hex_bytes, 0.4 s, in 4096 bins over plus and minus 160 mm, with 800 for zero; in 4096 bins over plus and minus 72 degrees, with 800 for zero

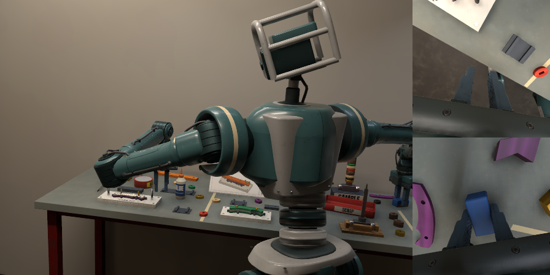R 828 569 1596, 0 100 1, 30 1 -95, 30. L -136 485 1386, 1 100 1, 99 -1 13, 22. Base. Camera 1388, 1 21 98, 100 -5 0

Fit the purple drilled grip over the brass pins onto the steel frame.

8017F98057F4802803911800800800800800800CBA800800800
